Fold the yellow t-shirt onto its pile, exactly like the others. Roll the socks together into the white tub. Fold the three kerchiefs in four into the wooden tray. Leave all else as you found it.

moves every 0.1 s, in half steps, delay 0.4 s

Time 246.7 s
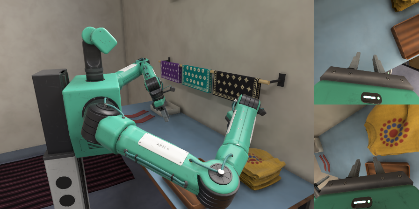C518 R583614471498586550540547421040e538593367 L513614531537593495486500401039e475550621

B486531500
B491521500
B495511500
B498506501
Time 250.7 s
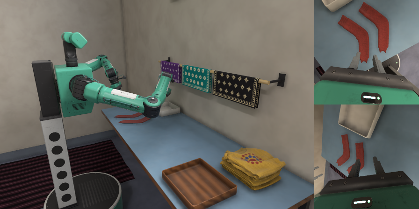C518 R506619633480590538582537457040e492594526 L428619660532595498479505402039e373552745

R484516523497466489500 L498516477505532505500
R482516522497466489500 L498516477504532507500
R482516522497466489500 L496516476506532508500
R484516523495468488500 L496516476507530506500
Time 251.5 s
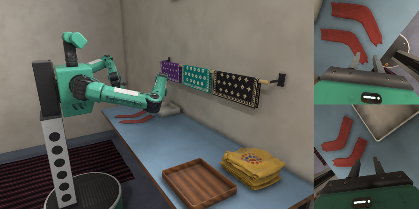C518 R499627643480596521598520504040e493593541 L427627650519598494434508425039e385553739

R484516523497466489500 L498516477505532505500
R482514522497466489500 L498516477505530505500
R482516522495468488500 L496516476504530507500
R484516523495466488500 L498516477504532507500
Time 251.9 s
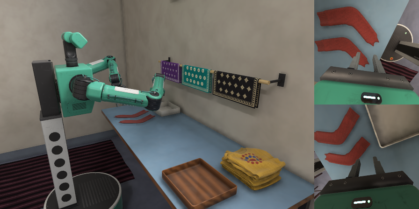C518 R496631648484598513595512527040e493592549 L427631645514599494419508442039e392554736

R482516522497466489500 L498516477505532505500
R482514522497466489500 L498516477505532505500
R482514522497466489500 L498516477505532505500
R484516523497468489500 L498516477505530505500
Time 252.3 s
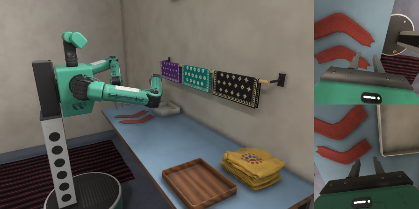C518 R493635653489599506587506550040e492591557 L427635641507600495407505463039e400555731

R484516521497470489500 L497514479505528505500e531500467
R491508512498480491500 L498508485503518503500e520498478
R495500503 L500502494502508500500
hold
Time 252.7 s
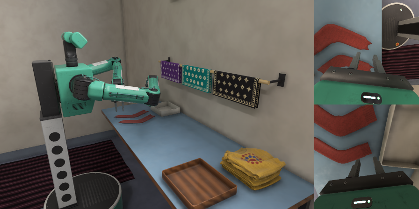C518 R489638658496600502572502570040e491590564 L427638636502600498401502486039e407556725

hold
R498530500500498500500 L500528502500504500500
R498560501500496500500 L501556502500508500500
R500570502500494500500 L503566503500510500500
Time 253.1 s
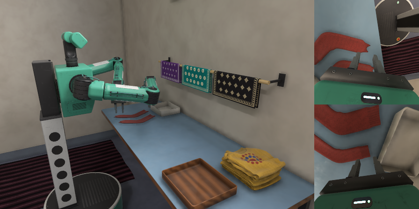C518 R488640661501600500563499578040e490590568 L427640634500600500400500497039e411556720

R500558502500494500500 L503558503500512500500
R498546500500494500500 L500546502500512500500
R498536500500494500500 L500536500500510498500
R498526500 L500526500500506498500
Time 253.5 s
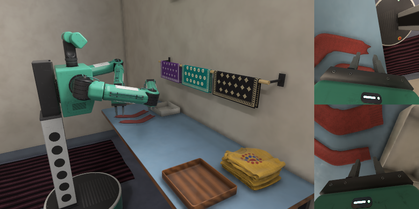C518 R488648661500600500561500579040e489593568 L427648634499600500400499501039e412560720

R498520500 L498520500
R498514500 L498514500
R498508500 L498510500
R498502500
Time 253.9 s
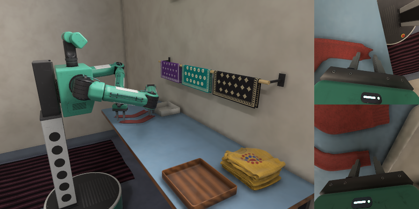C518 R488657661500600500558500581040e488597569 L428657635500600500400500508039e413567719

hold
hold
hold
R497500495500500500495 L500504498500500502495
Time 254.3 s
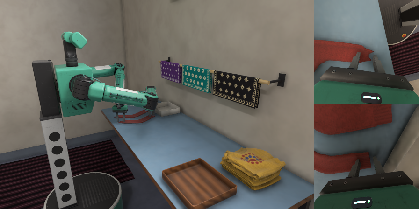C518 R488661661500600500558500582040e487599569 L428660635500600500400500509039e413569719

R495502495500500500489 L502504499500500502490e502498499
R496502493 L504504499
R496500493502500500492 L504504499500500500492
R496500493 L506504500
R495500495500500500496 L506504500501500502496
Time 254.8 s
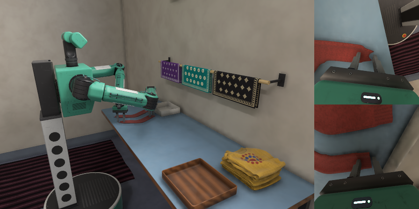C518 R488661661500600500558500582029e487599569 L428660634500600499400500509030e413570719

R496500493 L506504500
R496500493500500500494 L504504499500500500494
R496500493 L506504500
R495500495500500500497 L504504499500500500497
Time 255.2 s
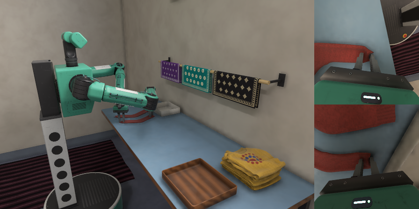C518 R487661660500600500558500582017e487600567 L430660634501600499400501509017e414569719

R493500494 L507504498
R496500493 L507504498
R497500495 L504504499
hold
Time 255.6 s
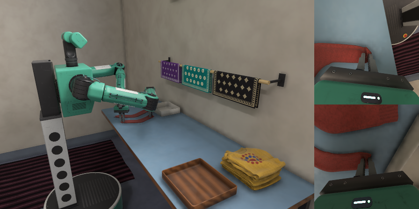C518 R486661659500600500558500582006e488600566 L431660634500600500400500509005e414569718

R498500500500500500495 L500504500500500500495
hold
R497500497 L500504500
hold
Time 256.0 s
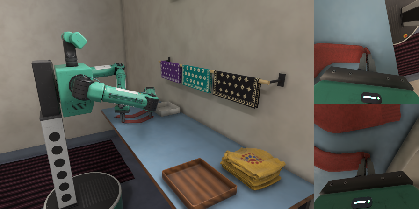C518 R486661658500600500558500582006e488600565 L432660634500600500400500509005e414569718

hold
hold
R498484501 L500490500
R497470503 L500474502
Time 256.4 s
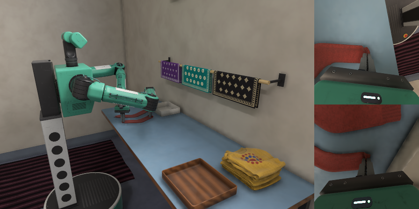C518 R485661657500600500558500582003e488600565 L432660634500600500400500509002e414569718

R497464505 L497466505
R494466507 L492466506
R491466510 L491468510
R491468512 L491470512
R490472516 L492472515
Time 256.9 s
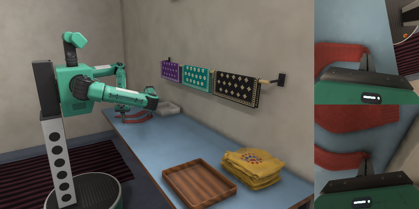C518 R485658658500600500558500582003e488598565 L433658634500600500400500509002e414567718

R489474520 L489472518
R485474525 L483474525
R482476530 L481476532
R478478538 L478478538e461478531
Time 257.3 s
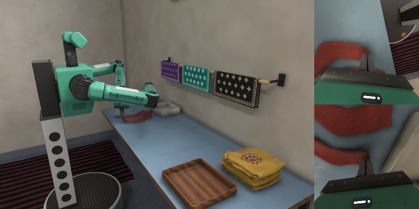C518 R484653660500600500558500582003e489595567 L431652636500600500400500509002e411563721

R475478543 L477480542
R474480547 L474482547
R476482545 L474484547500498502500
R482488529 L482488529
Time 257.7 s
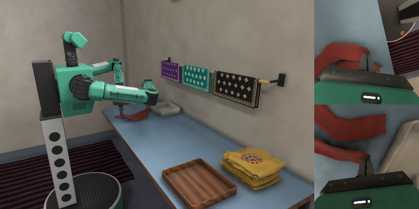C518 R481647665500600500558500582003e488593573 L428646642500600500400500509002e405559726

L494494509
R501500496
hold
hold
